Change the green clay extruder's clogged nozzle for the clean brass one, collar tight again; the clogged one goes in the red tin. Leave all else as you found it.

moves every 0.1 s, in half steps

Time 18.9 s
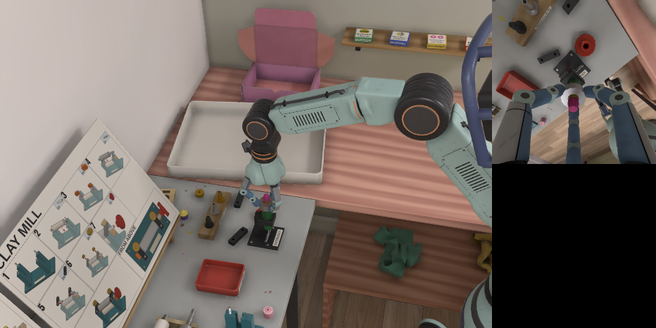C541 R498769518500600500600500506031t500476645i518514645m480511645e575680487

R500500500500390500500i466475472
R500500500500392500500
R501500498500392500500
R501500498501392498500i466474471m536479472
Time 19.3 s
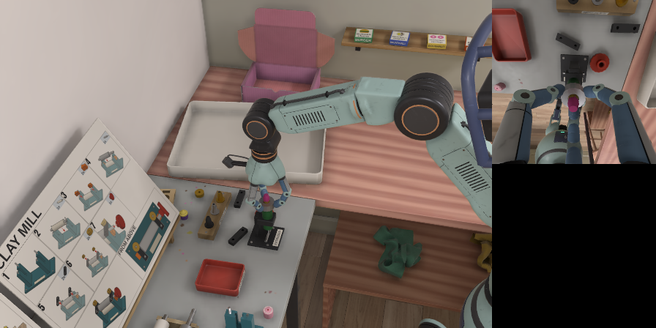C541 R498769518500600500563500578031t500476645i518514645m480511645e575680487

R501500498501390498500
R501500498500390500500
R501500498500392500500
R501500498500388500500
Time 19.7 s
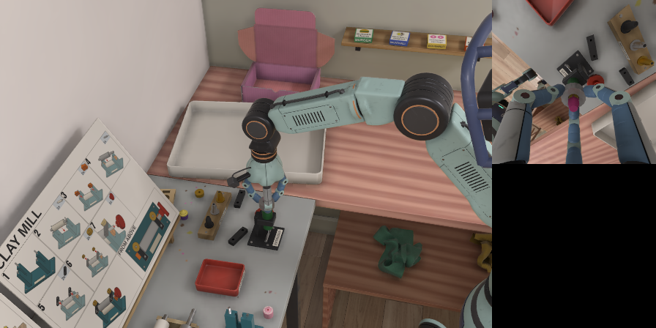C541 R497768518500600500485500599031t500476645i519513645m480512645e575680487

R501500498500388500500
R501500498500388500500i466473471
R501500498501390498500
R503500500501390498500
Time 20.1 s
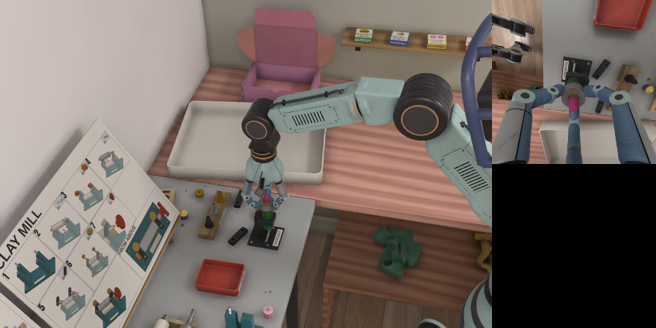C541 R497768518500600500416500555031t500476645i519513646m480512645e575681487

R504500498500388500500
R503500500500392500500
R503500500500392500500
R503500500500392500500
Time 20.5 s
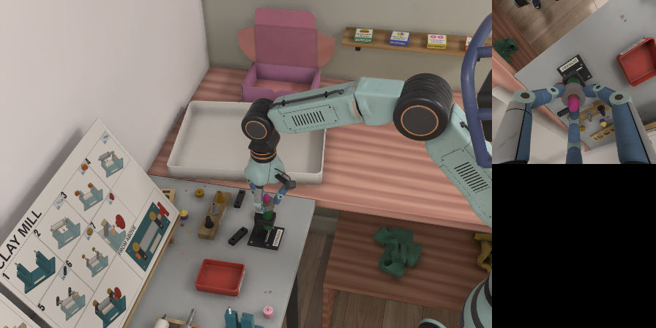C541 R497768517500600500401500484031t500476645i519513646m480512645e575681487

R503500500502390501500
R503500500503390500500i467472471
R503500500501390498500
R503500502500388500500
